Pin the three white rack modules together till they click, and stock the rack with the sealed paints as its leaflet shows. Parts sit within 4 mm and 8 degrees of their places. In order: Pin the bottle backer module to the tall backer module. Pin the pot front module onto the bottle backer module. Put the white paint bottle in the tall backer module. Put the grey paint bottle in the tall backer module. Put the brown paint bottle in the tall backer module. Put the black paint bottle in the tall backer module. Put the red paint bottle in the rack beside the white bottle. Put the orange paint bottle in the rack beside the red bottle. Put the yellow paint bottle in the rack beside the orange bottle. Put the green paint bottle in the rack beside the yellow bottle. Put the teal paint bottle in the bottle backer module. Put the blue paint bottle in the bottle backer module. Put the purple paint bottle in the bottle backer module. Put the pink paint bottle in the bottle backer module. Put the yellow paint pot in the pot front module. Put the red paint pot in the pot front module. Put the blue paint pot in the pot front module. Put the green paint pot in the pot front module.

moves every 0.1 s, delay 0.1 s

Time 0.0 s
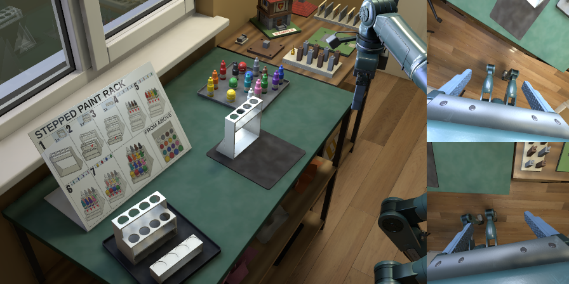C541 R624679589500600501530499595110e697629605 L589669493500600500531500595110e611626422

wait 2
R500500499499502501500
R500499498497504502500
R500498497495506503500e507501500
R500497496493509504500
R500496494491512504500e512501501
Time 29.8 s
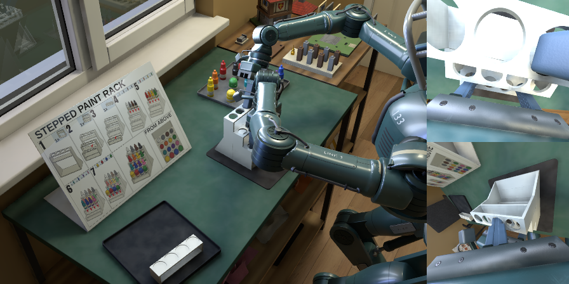C541 R524713536476580445560557556000e608669591 L536733522499600501565500576076e532672447

hold
hold
L500499500
L500490500
L500481500e502486499
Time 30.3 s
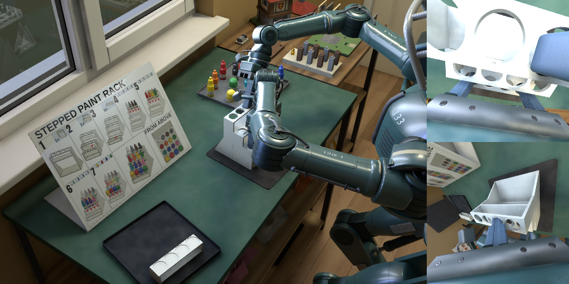C541 R524713536476580445560557556000e608669591 L536732522500600500565500576086e532671447

R501504500 L503477497e501486496
L507479493e500488492
L509486485500498501500
L508493477500496502500
L499496466499491504500
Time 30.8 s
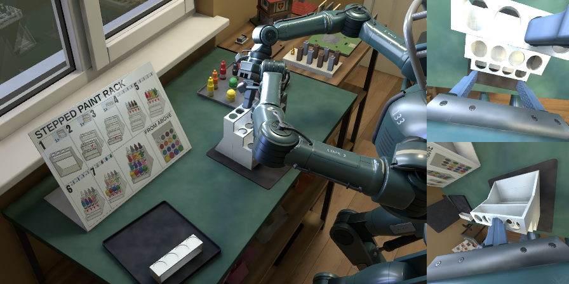C541 R524713536476580445560556557000e608669591 L539722515498600500563501578086e532664440

L490498456498486506500
L483498450497482507500
L478498450496481507500
L474499450495481507500e503492462
L471501451494481507500
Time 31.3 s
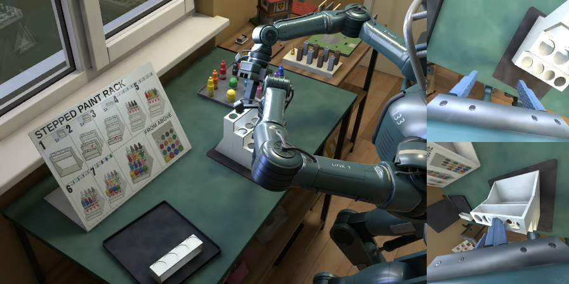C541 R524713536476580445560556557000e608669591 L530721489486599492534512593086e532661419

L468503453494481507500
L466505453494481506500
L465504456493481506500
L463504457492481506468
L462504458492481505500e503501487
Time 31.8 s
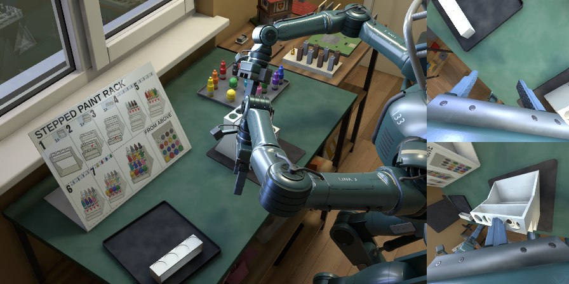C541 R524713536476580445560556557000e608669591 L511723464481595474497526597083e534662405

L462504459492481504500e502501491
L462504459492481504500e501503495
L463505459492481503500e500505497
L463504458491481503500e498505502
L464504458491481502500
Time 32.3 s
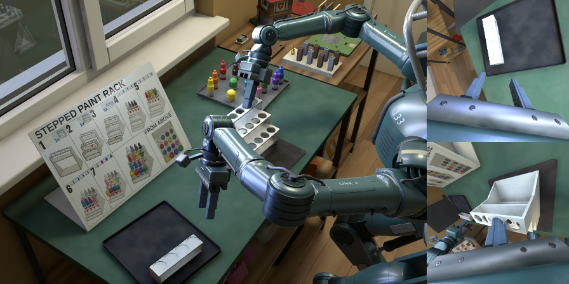C541 R524713536476580445560556557000e608669591 L491725442488588455461538584054e534664402

L466505459491482502500
L470506462491483501500
L477505469493487500500
L484504478495491500500
L492502490498496501500
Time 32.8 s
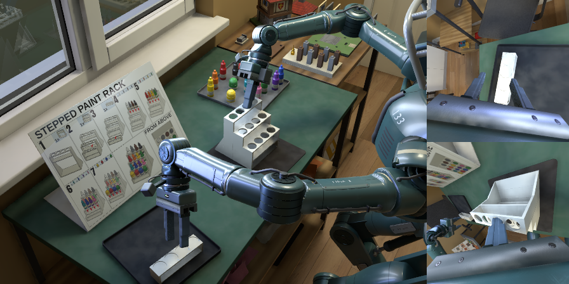C541 R524713536476580445560556557000e608669591 L477728423503581442440548564054e532668408

hold
hold
L500500500500500500500
hold
L501500499504500504500
L502500498509500509500
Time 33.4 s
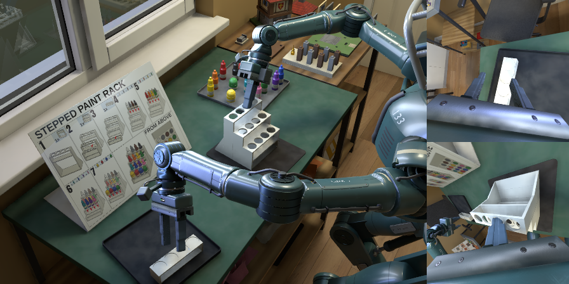C541 R524713536476580445560556557000e608669591 L476728422502581442439547563054e532668406

L503500497512500511500
L503501497512500512500
L502501497512501512500
L503502497513501512500
L503502497513500511500
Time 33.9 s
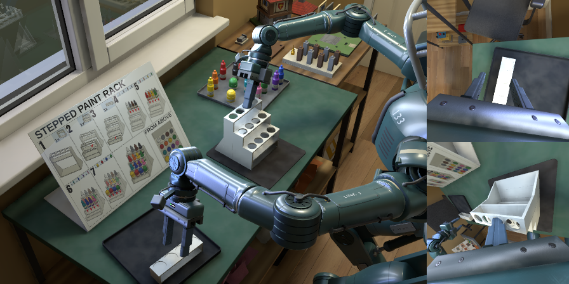C541 R524713536476580445560556557000e608669591 L478728420483590461432518571054e540668387

L503502497513500511500
L503501497512500512500
L503501497512500512500
L503501497512500511500
L503501497512501511500
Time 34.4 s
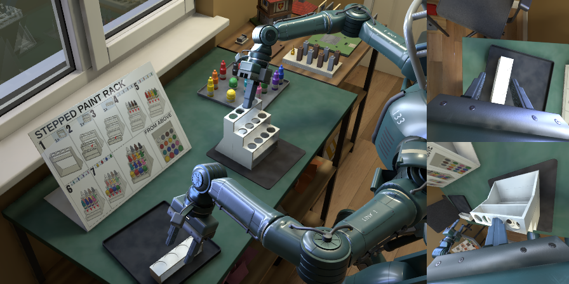C541 R524713536476580445560556557000e608669591 L480729419462591483432486572054e551673371

L503501497513501512500
L503500497513500512500
L503499497511500511500
L502499498509501509500
L501500498506500505500
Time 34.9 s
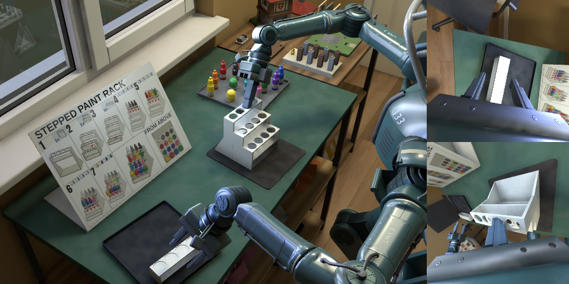C541 R524713536476580445560556557000e608669591 L481728417444583502438456566054e564679360

hold
hold
hold
hold
L499502503499501493500
L497504506498502487500
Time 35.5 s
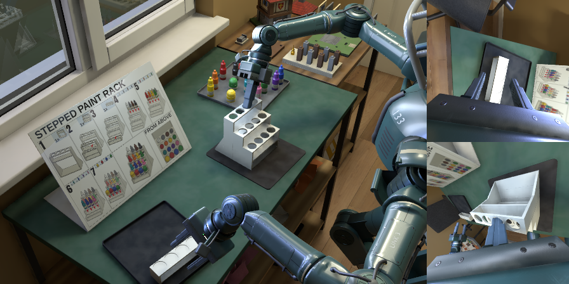C541 R524713536476580445560556557000e608669591 L481729417445583505438455564054e564679360

L496504508497503484500
L497504508497503483500e477485520
L497503508498503482500e476487522
L496502507498502482500e476490524
L497504507497502482500e477490526
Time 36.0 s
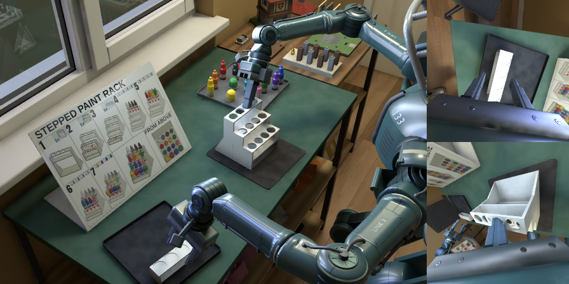C541 R524713536476580445560556557000e608669591 L480731421474597503431479569054e551673371

L497503508497503483500
L498502507498503484500
L498502506498502487500
L498501504499501492500
hold
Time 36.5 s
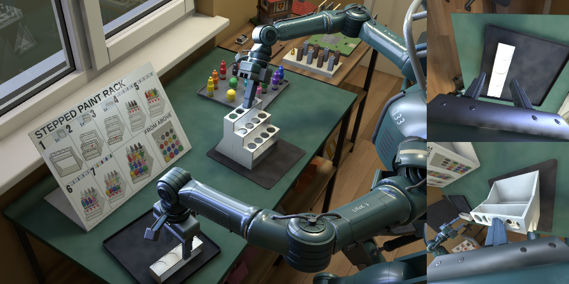C541 R524713536476580445560556557000e608669591 L478732425500600500431500573054e541670384

L500500500
hold
L500501500
L498506500
L497512500
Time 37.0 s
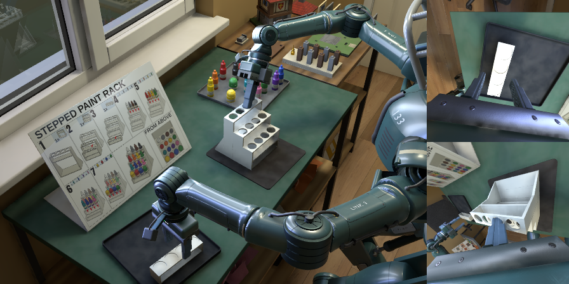C541 R524713536476580445560556557000e608669591 L478733425500600500431500572054e541670384

L498515500
L499515500
L499514500
L500511500500500500460
L500507500500500500460
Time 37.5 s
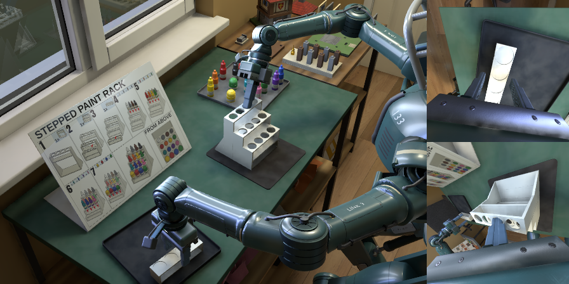C541 R524713536477580445560556557000e608669591 L478740425500600500431500573049e540673385

L500504500500500500460
L499502500500500500460
hold
hold
L500490500
L502479502
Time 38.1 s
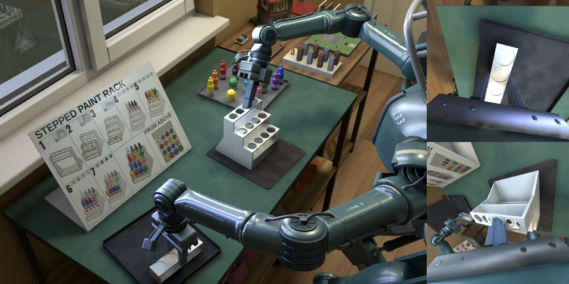C541 R524713536477580445560556557000e608669591 L478741425500600500431500573035e540673385

L508476509
L515481518
L524490527499499500500
L532498534500498500500e502492499
L537502536e501494500
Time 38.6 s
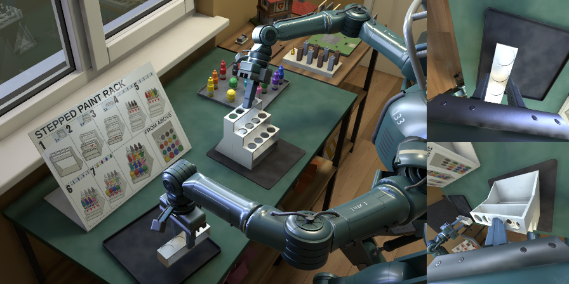C541 R524713536477580445560556557000e608669591 L486731434500600499430500572035e542669384

L539502537501499500500
L539502536500498500500
L540502535500498499500
L540503534
L539503535501499500500e493494515
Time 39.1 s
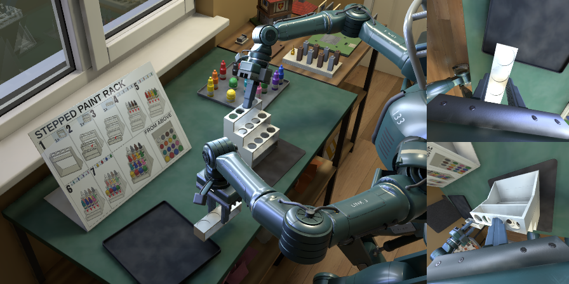C541 R524713536477580445560556557000e608669591 L507733453500600500428500570035e540668387

L538502536501498500500e491493521
L538501536e490493525
L538502538500499499500e489492529
L536502540500498499500
L533503542
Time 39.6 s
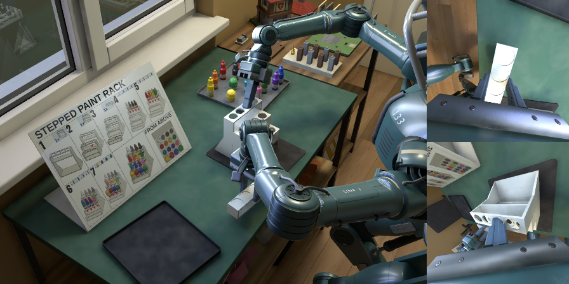C541 R524713536477580445560556557000e608669591 L528734473500600500426500568035e534663402

L531503542500498500500
L529502544
L525502546501499500500e497495549
L521502547501499500500
L517502545501499500500
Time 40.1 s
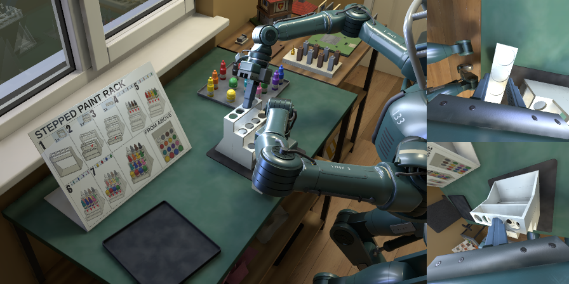C541 R524713536477580445560556557000e608669591 L544735497500600499424500565035e531662428

L512502537501499500500
L507502525
L502501513
L500500504
hold
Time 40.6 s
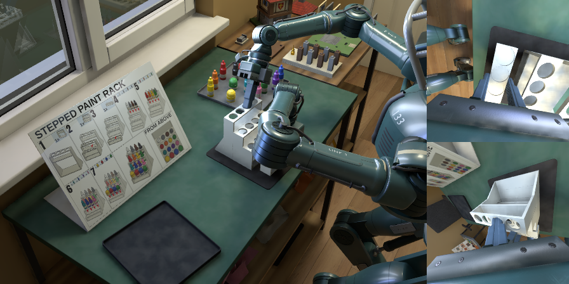C541 R524713536477580445560556557000e608669591 L548736511500600500424500564035e532663440

hold
R501507500 L498505501
R501509500 L497511502
L497513503500501500500
L496511503
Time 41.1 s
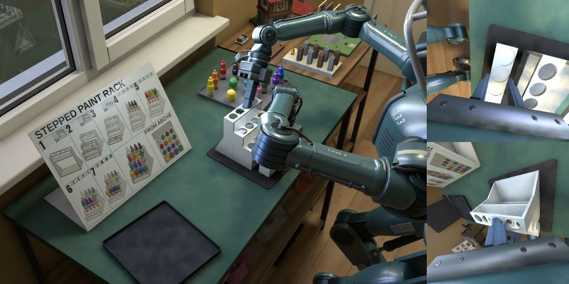C541 R524713536476580445560556557000e608669591 L548740512500600500424499565035e532665441

L497508502
L499505500
hold
hold
L499505500500500500510
L499505500500500500507
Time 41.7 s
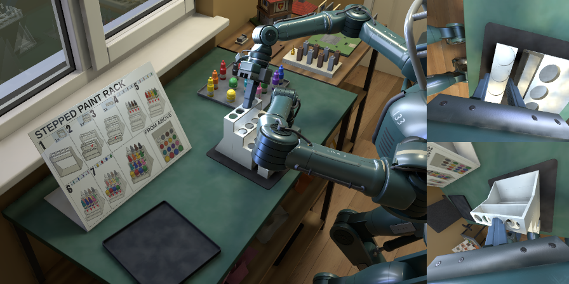C541 R524713536476580445560556557000e608669591 L547741512500600500424500565039e532666442

hold
hold
L500494500
L499486500
L502483497
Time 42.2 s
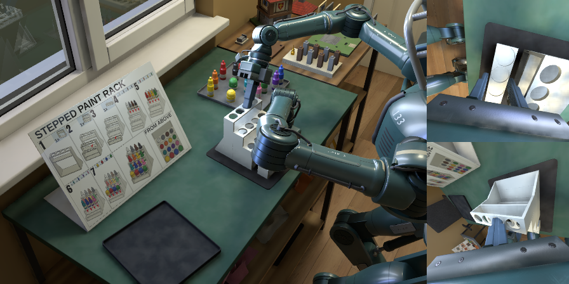C541 R524713536476580445560556557000e608669591 L547739512499600500424499565042e532665441

L508488493
L514493490
L520497486
L519502486500499499460
L513509490500499499460
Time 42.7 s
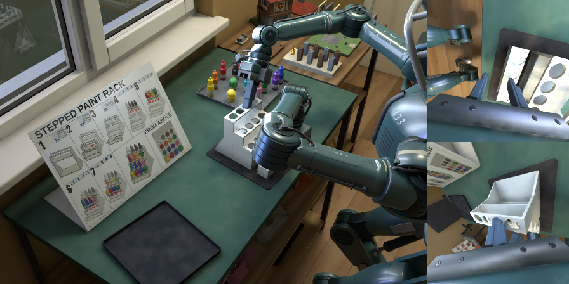C541 R524713536476580445560556557000e608669591 L555736506500600501424499565039e532662437

L505515496499500500461e499503502
L499519500e499506505
L495518505e499508506
L492513507
L490506508
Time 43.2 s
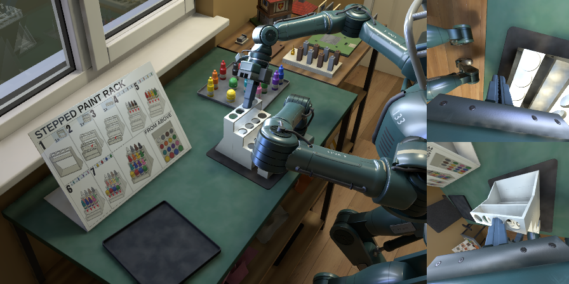C541 R524713536476580445560556557000e608669591 L555744507500600500424500565000e532665439

L491502507
L493501506
L493500506
L494500505
hold
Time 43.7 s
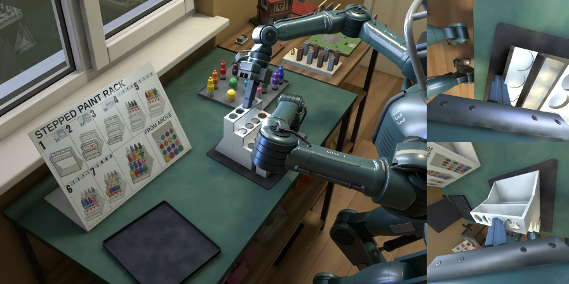C541 R524713536476580445560556557000e608669591 L551744510500600500424500565000e532666441

hold
hold
R501512500 L498501502
R501515500 L496501504
R501517500 L495501505
R501520500 L495501504
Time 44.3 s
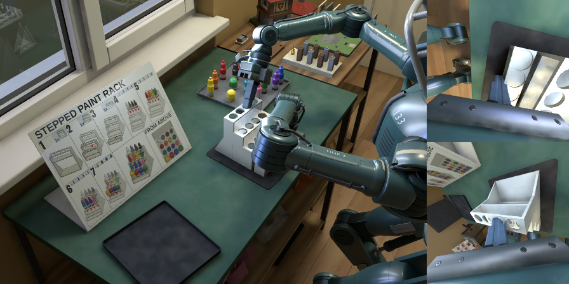C541 R524713536476580445560557556000e608669591 L550744511500600500424500565000e532667442

L496501502
L496501500
L495501499
L494502498
L496501498
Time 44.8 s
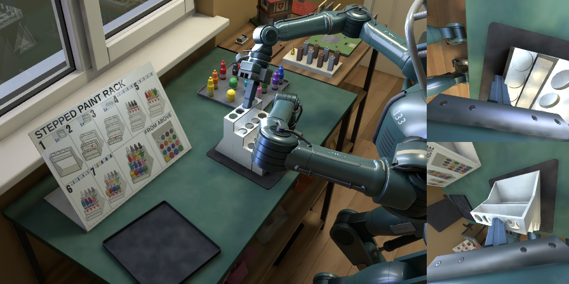C541 R524713536475580445560557556000e608670591 L548744511499600500424500565000e532667441

L496501499
L496501501
L496501503
L495501505
L495501506
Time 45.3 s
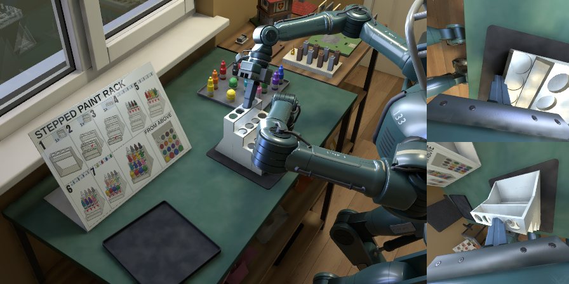C541 R524713536475580445560557556000e608670591 L547744511500600499424500565000e532667441

L494501508
L492501509501500500500
L492501510
L491501511
hold
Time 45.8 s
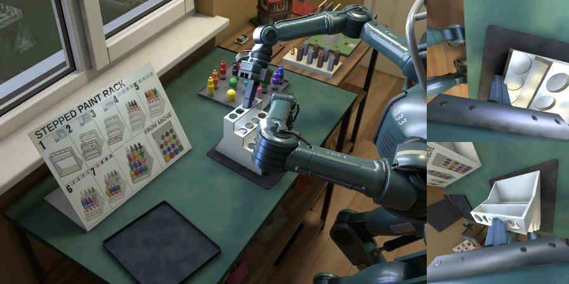C541 R524713536475580445560557556000e608670591 L547744511501600498424502565000e532668442

hold
hold
L498500506
R502519498 L504498501
R502512499 L511496496
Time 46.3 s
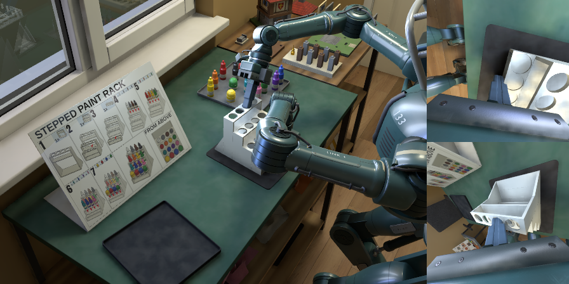C541 R524713536475580445559558556000e608670591 L548744511500600500424500565000e532667441

R502503499 L513493490
R502493499 L504486487
R502484500 L493478485
R501475505502500499500 L482474477
R502479513505500497500e500483496 L475474469e501486462
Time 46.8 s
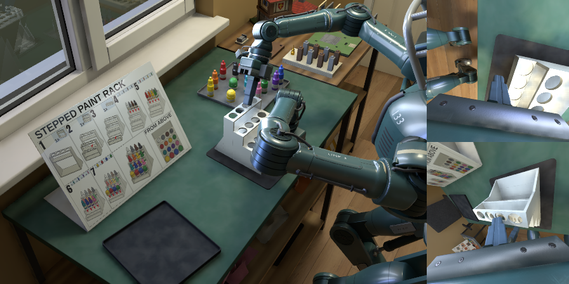C541 R524707537477581446561555557000e608666590 L547734503500600500424500565000e531662431

R504488526510499495500e500483495 L471477465
R506498540514498494500e500486496 L470479464
R506509547516498493500e501491497 L471480465
R506519548517499493500e499495497 L473481467
R506525548517499493500e498499498 L479485474
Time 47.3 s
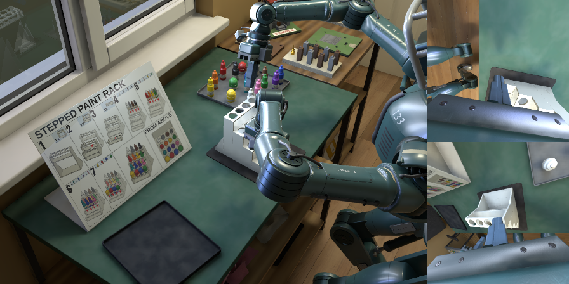C541 R527707558488594468564532570000e608660588 L532723484500600501424500565000e534658409

R507528548517499493536e498502499 L485490483
R507530548517499494500e497503499 L492496492
R506529545516499495500
R505522535512499496500 L500500500
R503515525509499497500
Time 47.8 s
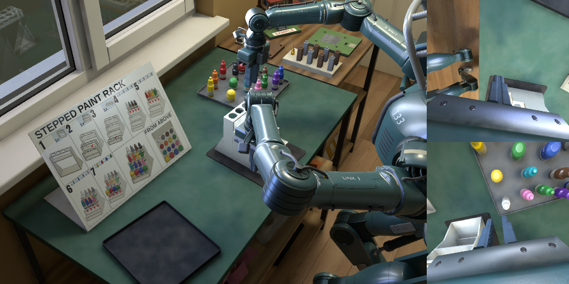C541 R531721581498600495564505576028e606662588 L528720480500600500424500565000e535658405

R501508513
R500503503502500499500
hold
R500500500
R500501500
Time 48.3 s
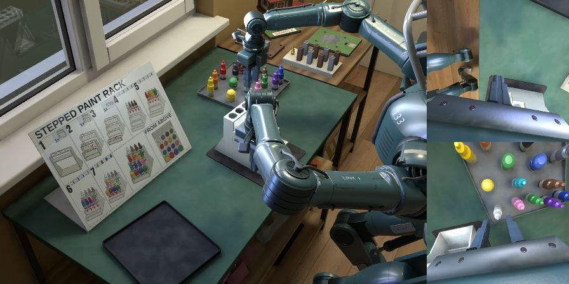C541 R531723585500600500564500577036e606663588 L528720480500600500424500565000e535658405

R501507499
R501514498
R501518498
R500518499
R500517499
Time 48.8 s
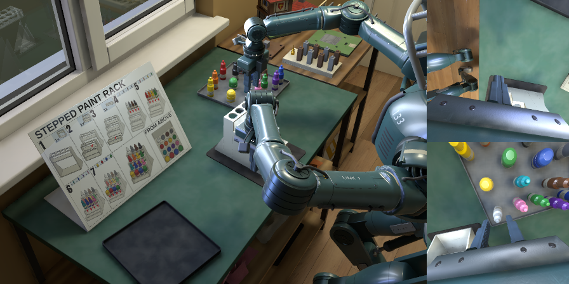C541 R531730584500600500564500577036e605666588 L528720480500600500424500565000e535658405

R500514500500500500464
R500509500
R500505500
hold
hold
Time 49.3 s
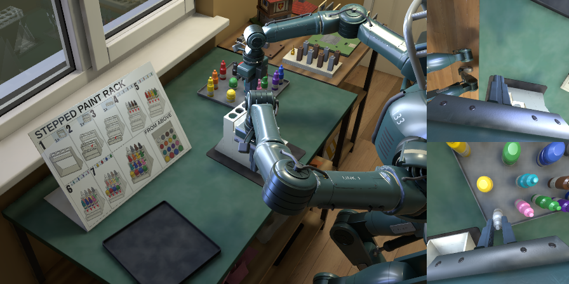C541 R531735584500600500564500577017e605668589 L528720480500600500424500565000e535658405

hold
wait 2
R500490500e501493499
R501479500e503488499
R500475500e503487498
R500479500
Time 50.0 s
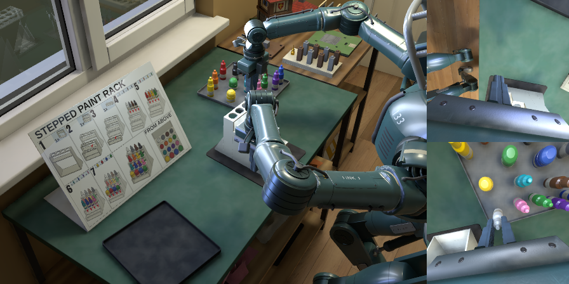C541 R531727584500600500564500577016e606664588 L528720480500600500424500565000e535658405

R500488500
hold
hold
hold
B500500504
B500501514
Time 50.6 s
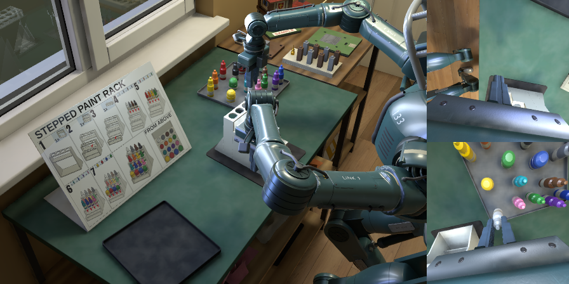C541 R531724584500600500564500577016e605663588 L528720479500600500424500565000e535658404

B501503530
B503505545
B503506556
B503507564
B503508569
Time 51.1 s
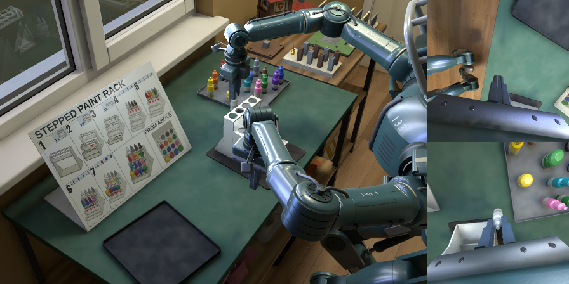C541 R511725561500600500550500587016e584663578 L526720457500600500414500551000e546658385

B504508571
B504507567
B503507560
B502506549
B502504536
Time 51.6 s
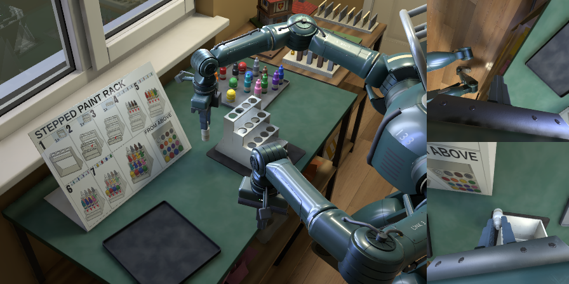C541 R491724524500600500528499596016e557663558 L530720427500600500404500529000e567658362

L500500500 B501502521
hold
hold
hold
hold
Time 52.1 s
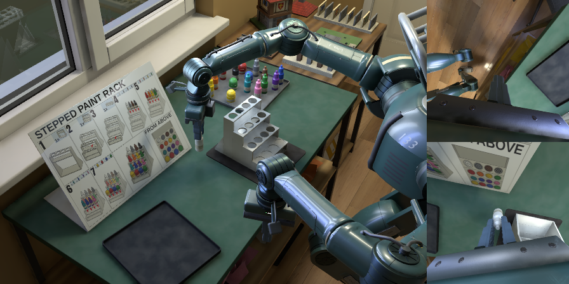C541 R489725519500600500524500597016e554663555 L531720423500600500403500525000e570658359

hold
R504490501500503500500
R508480502500506500500
R512468503500509500500
R515461504500512500500
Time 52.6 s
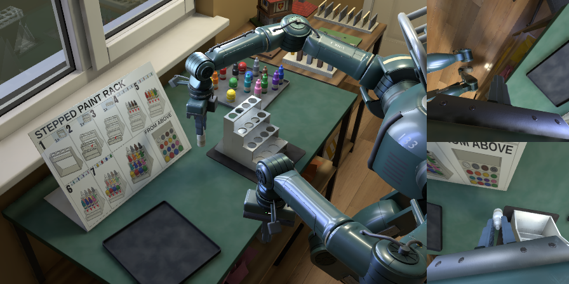C541 R492717519500600500532500595016e556659557 L531720423500600500403500525000e570658359

R517455504500513500500e514477509
R518456505500513499500e514477507
R519464505500514499500e514482508
R521473506499515499500e515487512
R526485507500513499500e518492518
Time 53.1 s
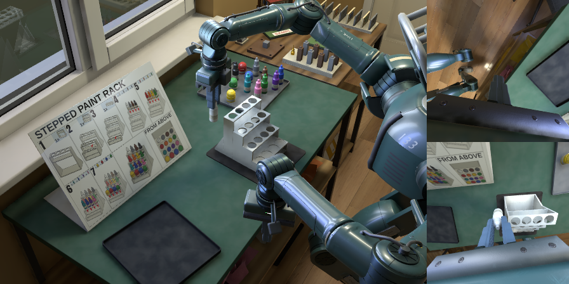C541 R502696522500600500556500583016e564649563 L531720423500600500403500525000e571658359

R530495509500511500500e520496523
R528500508500507500500
R521501506
R511501502
hold
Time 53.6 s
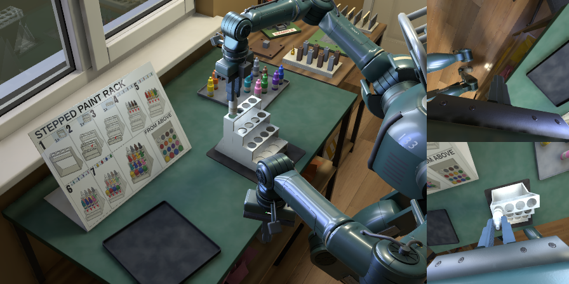C541 R514695525500600500564500577016e572648572 L531720423500600500403500525000e571658359

R501500500
hold
R500501501
R498504501
R498508501500499500500
R498510501
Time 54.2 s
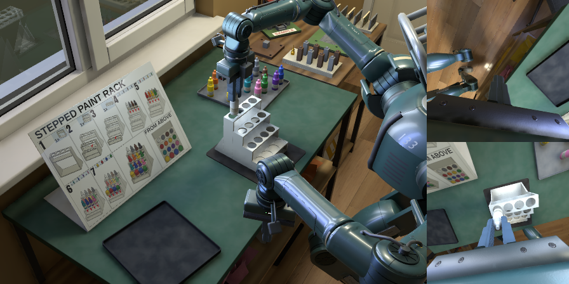C541 R514696526500600500564500577016e572649572 L531720423500600500403500525000e571658359

R499511501
R500513500
R500516500
R500517500
R500516500
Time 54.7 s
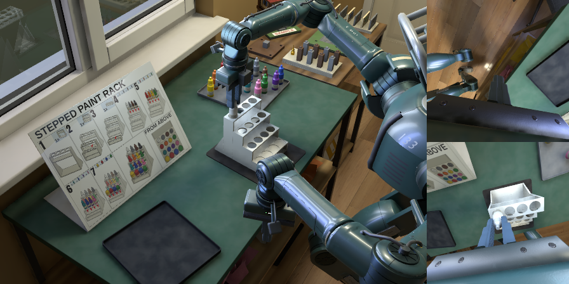C541 R513703526500600500563500577016e571652574 L531720423500600500403500525000e571658359

R500510500
R500505500
R500502500
hold
hold
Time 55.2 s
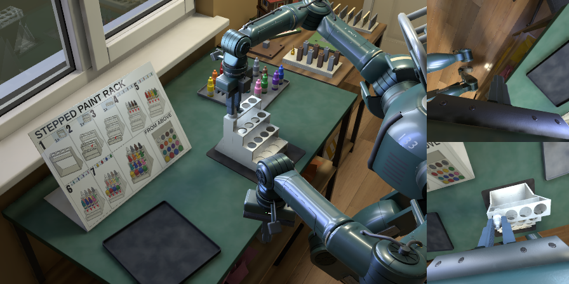C541 R513707526500600500563500577016e571653574 L531720423500600500403500525000e571658359

R500501500500500500510
R500501500500500500506
hold
hold
R500493500e501494498
